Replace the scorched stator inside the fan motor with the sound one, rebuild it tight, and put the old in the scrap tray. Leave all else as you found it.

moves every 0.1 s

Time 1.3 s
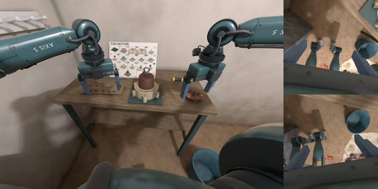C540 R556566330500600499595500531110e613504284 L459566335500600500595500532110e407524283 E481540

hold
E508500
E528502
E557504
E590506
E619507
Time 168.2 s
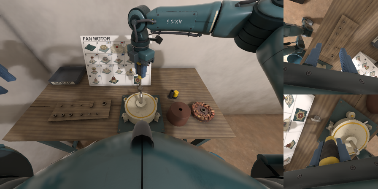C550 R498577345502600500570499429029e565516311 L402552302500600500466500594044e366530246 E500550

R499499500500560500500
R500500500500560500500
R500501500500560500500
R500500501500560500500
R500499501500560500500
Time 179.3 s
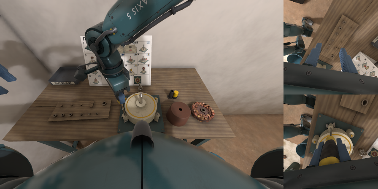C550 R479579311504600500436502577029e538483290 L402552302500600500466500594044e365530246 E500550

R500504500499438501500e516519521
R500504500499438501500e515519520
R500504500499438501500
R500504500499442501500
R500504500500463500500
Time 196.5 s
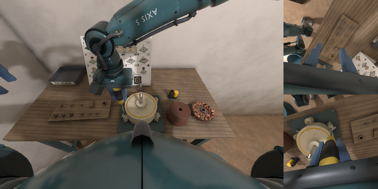C550 R479579311504600501401504490029e545492299 L402552302500600500466500594044e366530246 E500550

R500504500499439500500
R500504500499438500500e508518512
R500504500499438500500
R500504500499439501500
R500504500499439501500
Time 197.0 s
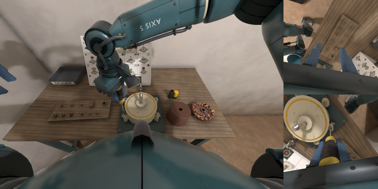C550 R479579311504600501453503412029e549500305 L402552302501600500466500594044e366530246 E500550

R500504499499439501500
R500504499499439500500e504516508
R500504499499439500500e504515507
R500504500498439500500e504516507
R500504500498439501500e504518507
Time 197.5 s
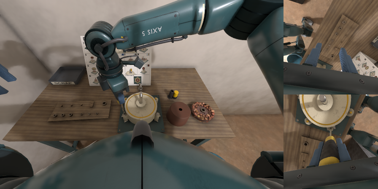C550 R478579311504600501564499424029e551508309 L402552302500600500466500594044e366530246 E500550

R501504500498439501500e504516506
R500504499499438501500
R500504499499438501500
R500504499499439500500
R500504500498439500500
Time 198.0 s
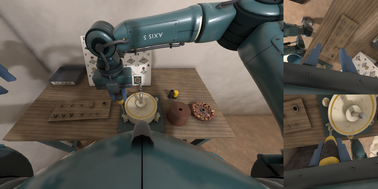C550 R478578310503600501598496521029e553515311 L402552302500600500466500594044e366530246 E500550

R500504500498443501500
R501504500499463501500
R500504499499485501500
hold
R500504499499499500500
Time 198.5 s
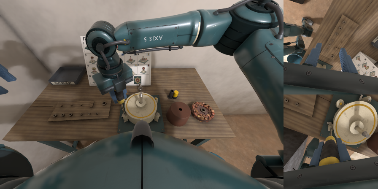C550 R479578310503600501580497560029e553518312 L402552302500600500466500594044e366530246 E500550

hold
R500503500
R500499500e500497499
R500496500499505500500
R500496499499526500500
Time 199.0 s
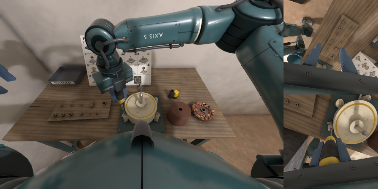C550 R479577310503600500583497555029e553517312 L402552302500600500466500594044e366530246 E500550

R500497500500547500500
R500499501501558500500
R500500501501560500500
R500500500500560500500e498487496
R500500500500560499500
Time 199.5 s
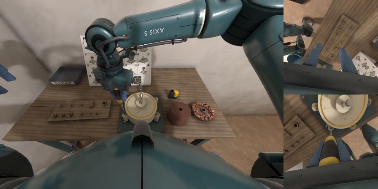C550 R479577310503600500590498456029e553512310 L402552302500600500466500594044e366530246 E500550

R499499500500560499500
R499500500501560500500
R500500501501560500500e497484493
R501500500500560500500
R500499500500560500500
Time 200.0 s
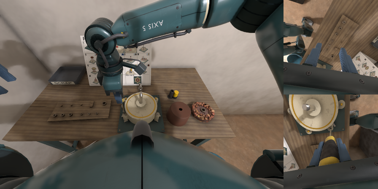C550 R479577311503600501503500400029e551504307 L402552302501600500466500594044e366530246 E500550

R500500500500560499500
R500500501501560499500
R500500501501560499500e493481489
R501500500500560500500
R501499500500560500500
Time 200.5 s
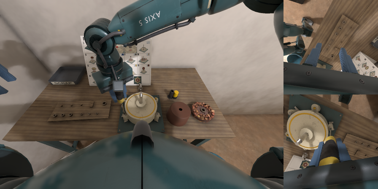C550 R479578311503600501419503441029e548496302 L402552302500600500466500594044e366530246 E500550

R501500500500560499500
R500500500500560499500
R499500500501560500500e488481483
R500499500501560500500
R500499499500559499500
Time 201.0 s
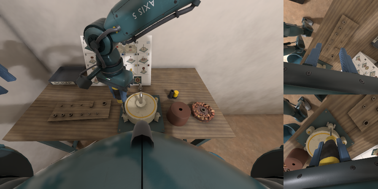C550 R479577311504600501416503553029e543487295 L402552302500600500466500594044e366530246 E500550

R500500500500554500500
R500502500500534500500
R501504500
R500505500
R500505500500494500500
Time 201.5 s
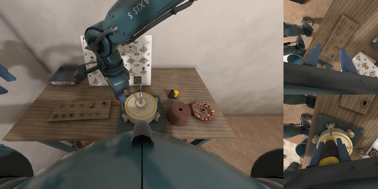C550 R480579311504600500443502582029e539484291 L402552302500600500466500594044e366530246 E500550

R500504499500473500500
R500504500500452500500
R500504500499441500500
R500504500499439500500
R500504500499439501500
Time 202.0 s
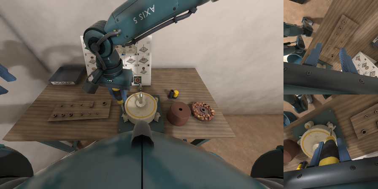C550 R479578311504600501402504519029e544490297 L402552302500600500466500594044e366530246 E500550

R500504500499439501500e511518515
R500504500499439501500e509518513
R500504500499439500500e509519513
R500504500499439500500e508520513
R500504500499439501500e508519512
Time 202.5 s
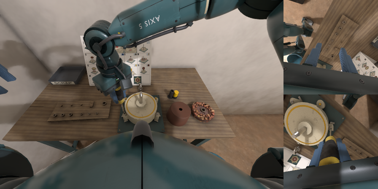C550 R479578311504600501437504423029e548498304 L402552302501600500466500594044e366530246 E500550

R500504500499438501500e507518511
R500504499499438501500
R500504499499439500500
R500504499499439501500
R500504500498439501500
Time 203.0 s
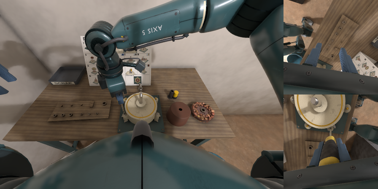C550 R479579311503600501549500413029e551507308 L402552302500600500466500594044e366530246 E500550

R500504500498439501500e504516506
R500504499499439501500e503514505
R500504499499439501500e503514505
R500504499499438501500
R500504500498438500500
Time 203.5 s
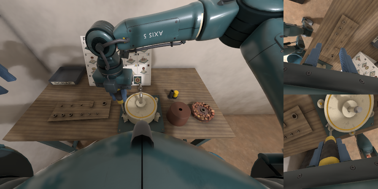C550 R479578310503600501600497502029e553513311 L402552302500600500466500594044e366530246 E500550

R500504500498439500500
R500504499498445501500
R500504499499465501500
hold
hold
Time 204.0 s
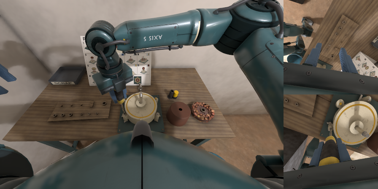C550 R479578310504600501580497560029e553518312 L402552302500600500466500594044e366530246 E500550

R500503499
R500500499
R500497499499503500500
R500496500499523500500e500492498
R500497499499545500500e500489497
R500499500501557500500
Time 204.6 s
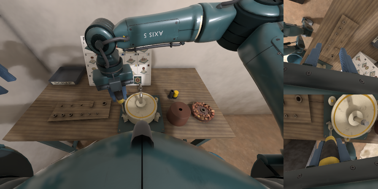C550 R479577310503600500598497522029e553515311 L402552302500600500466500594044e366530246 E500550

R500499501501560500500
R500499501501560500500
R500500500500560500500e498486495
R499500500500560499500
R500500500500560499500
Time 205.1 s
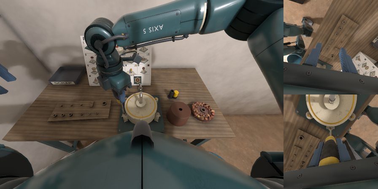C550 R479577310503600500565498424029e552509309 L402552302500600500466500594044e366530246 E500550

R500500501501560500500
R500500501501560500500
R500499500500560500500e495482491
R500499500500560499500
R500499500501560499500
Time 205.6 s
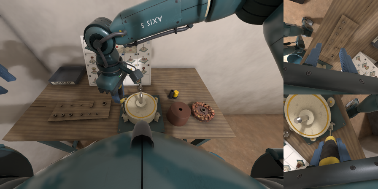C550 R479577311503600501463502407029e550500305 L402552302500600500466500594044e366530246 E500550

R500500500501560500500
R501500500500560500500
R501500501500560500500
R500500501500560499500e490481486
R500500500500560499500
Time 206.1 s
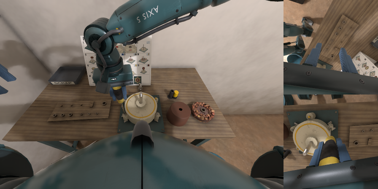C550 R479577311504600500401504489029e546492299 L402552302500600500466500594044e366530246 E500550

R500499500501560499500
R500500500501560500500
R500500500500560500500
R501500499500556500500
R500501500500536500500
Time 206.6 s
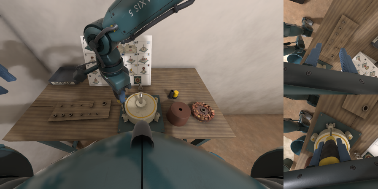C550 R480578311504600500440502580029e540484291 L402552302500600500466500594044e366530246 E500550

R500504500
R500505500
R500505500500496500500
R500504499500476500500
R500504500500454500500
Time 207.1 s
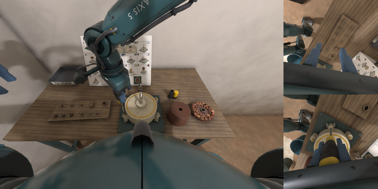C550 R479579311504600501427502568029e539484291 L402552302501600500466500594044e366530246 E500550

R500504500499441500500
R500504500499439501500
R500504500499439501500
R500504500499439501500
R500504500499439500500e509518514
